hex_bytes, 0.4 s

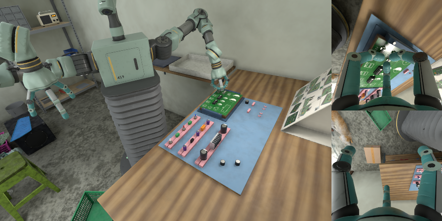R -438 306 498, 0 100 0, 96 0 28, 142, tips 0 -82 147, 71 41 147, -71 41 147. L 296 566 935, 23 96 -18, 90 -14 41, 13, tips 0 15 133, 12 -7 133, -13 -8 132. Base. Camera 624, -7 59 80, 99 12 0

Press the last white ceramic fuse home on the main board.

8017FB8018008008000008008008008008008008008008008217E9877800800800E7C800800800800800800800800800800800800
